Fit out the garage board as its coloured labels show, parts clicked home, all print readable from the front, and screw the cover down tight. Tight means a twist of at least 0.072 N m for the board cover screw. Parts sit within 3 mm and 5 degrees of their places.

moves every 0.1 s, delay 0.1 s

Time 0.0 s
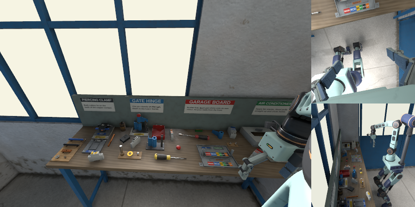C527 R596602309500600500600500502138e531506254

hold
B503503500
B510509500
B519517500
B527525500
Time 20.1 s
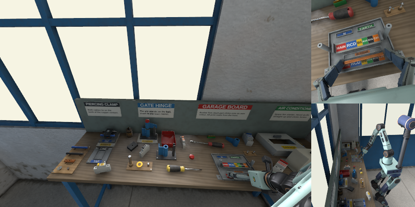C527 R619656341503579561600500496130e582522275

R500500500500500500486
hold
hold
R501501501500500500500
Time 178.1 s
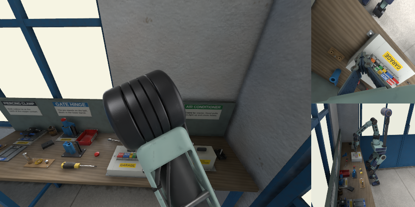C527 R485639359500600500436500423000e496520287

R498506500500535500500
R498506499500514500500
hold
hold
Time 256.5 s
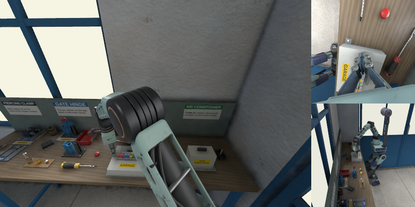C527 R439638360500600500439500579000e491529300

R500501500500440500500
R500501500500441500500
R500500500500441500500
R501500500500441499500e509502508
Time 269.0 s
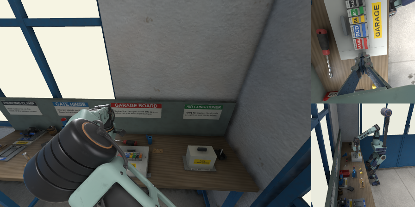C527 R439638360500600501521501402000e470538282

R499501500500440500500e512492508
R500500500500441500500
R500500500500441500500
R501500500501440500500
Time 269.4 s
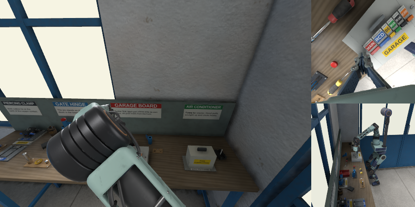C527 R439638360500600500589500455000e475534286

R500501500501441500500e511495508
R500501500500440500500
R500500500500440499500
R501500501500440499500
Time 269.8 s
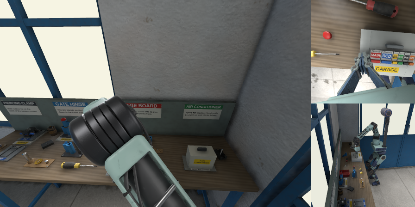C527 R439638360499600500591500541000e481531290

R500501500500440500500
R500501500500440500500e510497509
R500500500500440500500
R500500500500440500500
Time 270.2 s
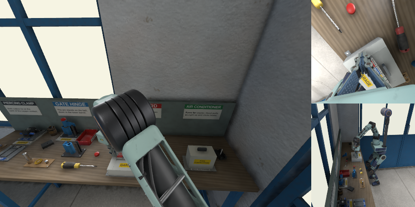C528 R439638360500600500525500597000e486530295

R501500500500440500500
R501500500500441499500
R500501500500440499500e509500508
R500501500500440500500
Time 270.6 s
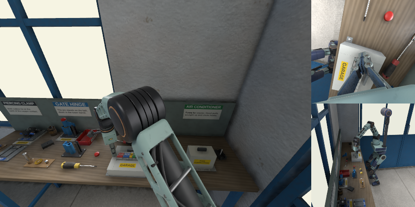C527 R439638360500600500440500580000e491529300

R500501500500440500500
R500500500500441500500
R500500500500441500500
R500500500500440500500e509501509
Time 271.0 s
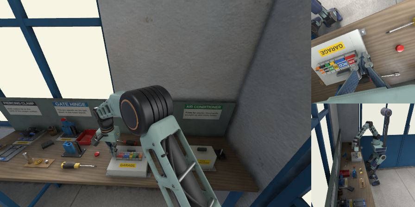C527 R439638360500600500400500502000e496529304

R500502500500444499500e512504513
R500506499500466499500
R501510500500492500500e507505511
R499511500500523501500e501504506
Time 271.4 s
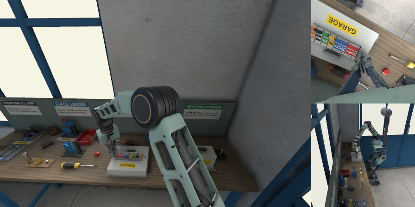C528 R439639360500600501425501434000e500530308

R499515500499548501500
R499516499499559500500
R499516499499561500500
R498516499499561500500
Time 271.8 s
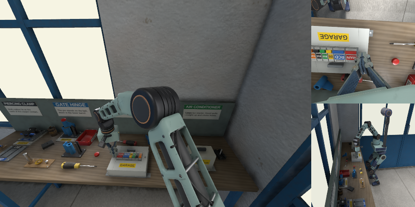C527 R439639361499600501401499484000e499531309

R498516499499562500500
R498516499499562500500
R497516499500561500500e482503489
R497516499500562500500e481504489
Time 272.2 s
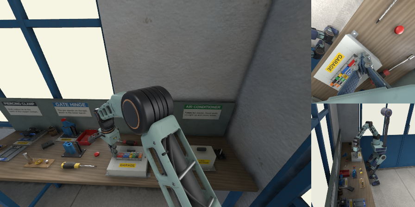C527 R439639361499600501433499574000e493530303

R497516500499562500500e482505491
R497516500499562500500
R497516500499562500500
R498516499499562500500
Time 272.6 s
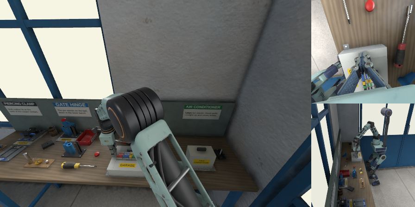C527 R439639361499600501505499600000e488530299

R498516500499562500500
R498516499499562500500
R497516499500562500500e482508489
R497516499500562500500e481509488
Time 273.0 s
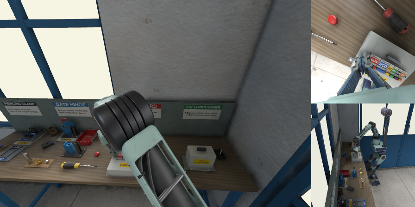C527 R439640361499600500588501548000e482531294

R497515499499562500500e481510489
R497515499499561500500
R497515500499561500500
R497515500499561500500
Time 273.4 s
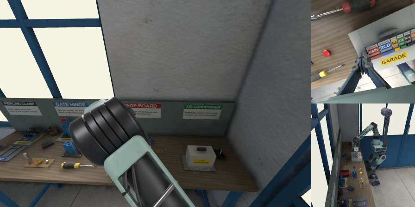C527 R439639361499600501596501472000e478533290

R496515500499561500500
R497515499500562499500
R497515499500562500500e480515488
R497515499499562500500e480516489
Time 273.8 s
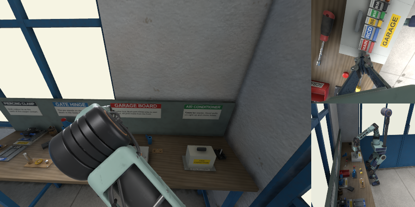C527 R439639361499600501538501408000e473536287

R497515499499561500500e481516491
R497515499499561500500e480519489
R496515499499557500500e480520489
R495515499500537500500
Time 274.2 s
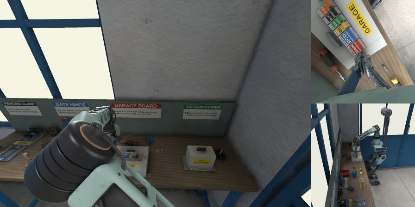C527 R439639361499600500443500418000e464542281

R495515500500514499500
hold
hold
R496497499500499500511
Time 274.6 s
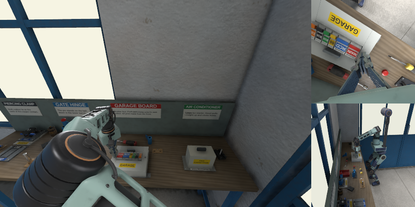C527 R439640361500600500426500432000e463544280

R496482499500496501500
R498480500500483501500
R500489500500470500500
R498499501500463500500
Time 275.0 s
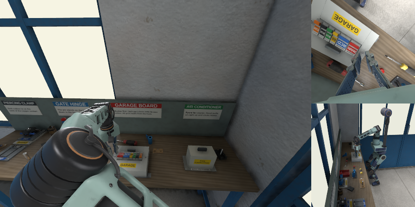C527 R439634360500600500440500420017e467540280

R498500500501462500500
R500500499501462500500e507494503
R499500499500462500500
R499501499500462500500
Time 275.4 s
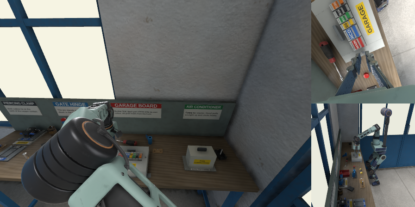C527 R439634360500600501493501400017e470536282

R500501500500463500500
R500506500500468500500
R499510500500475500500
R499508500500487500500
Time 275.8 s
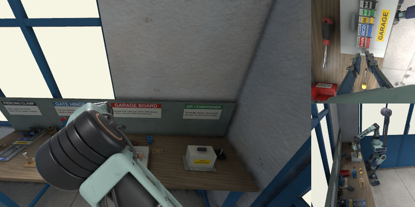C527 R438635360500600500539500408017e473535284

R500503500500496500500
hold
hold
R500505500
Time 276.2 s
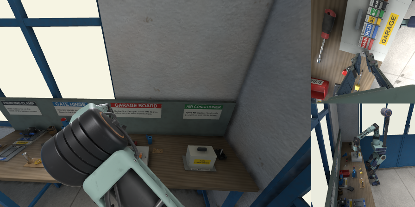C527 R438637359500600500550500413017e473535285

R500509500
R500508500
R500505500
hold
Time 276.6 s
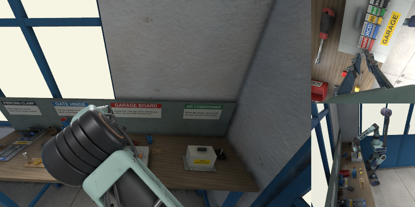C527 R438640359500600500549500413017e473536285

hold
R501501500500500500492
R501501500500500500492
R500501500500500500484
Re497502499
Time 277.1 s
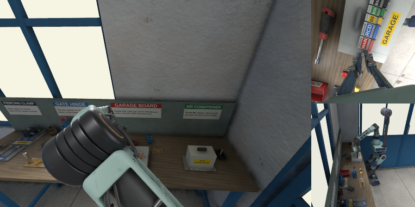C527 R438640359500600500549500413008e473536285

hold
hold
hold
hold
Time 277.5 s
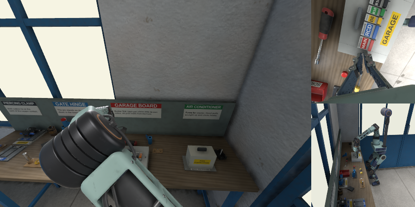C527 R438640359500600500549500413007e472536285

R499501501500516500500
R499501502500531500500
R500501502500538500500
R500501502500539500500
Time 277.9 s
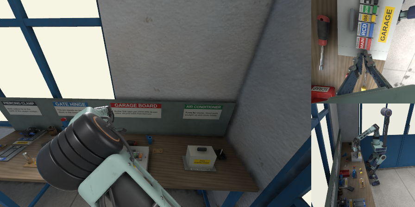C527 R438640360500600500522500402007e470538284

R500501501500538500500
R500500501500538500500e490509493
R500500501500539500500
R500500501500537500500
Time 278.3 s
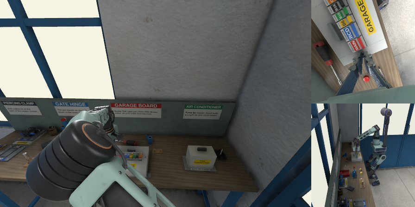C527 R438640360500600500465500406008e466541281

R500500500500523500500
R500500499500508500510
R500500499500501500509
hold
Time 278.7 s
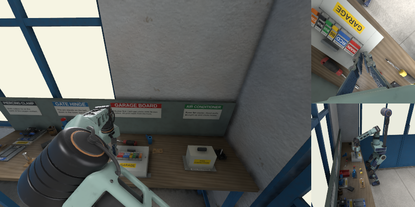C527 R438640360499600500441500419012e465542280

hold
hold
R501495501
R501490501
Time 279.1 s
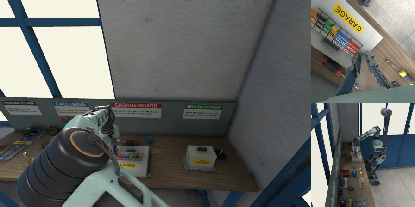C527 R438640360500600500441500419017e465542281

R500492500
hold
hold
hold
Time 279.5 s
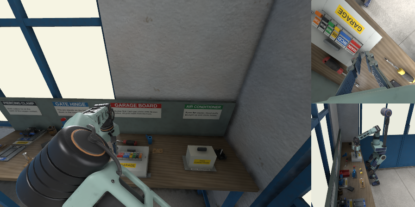C527 R438637360500600500441500419017e466541280

R500482500500500500540
R500463499500500500540
R500452494500500500540
R500453486499500500540e510483486
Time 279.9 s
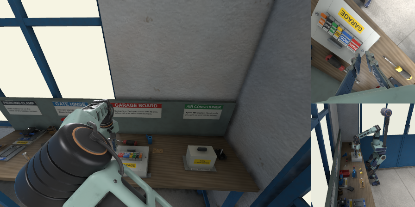C527 R438627360499600500441500419029e469536278

R499463473499500500540e511481475
R499477460500500500531
R499489455
R499497459
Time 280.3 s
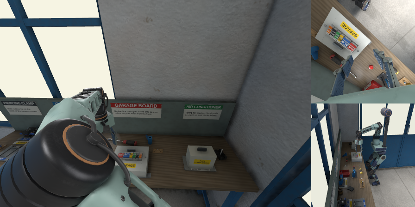C527 R438612347499600501441500419080e475527265

R499501475499500499500
hold
hold
hold
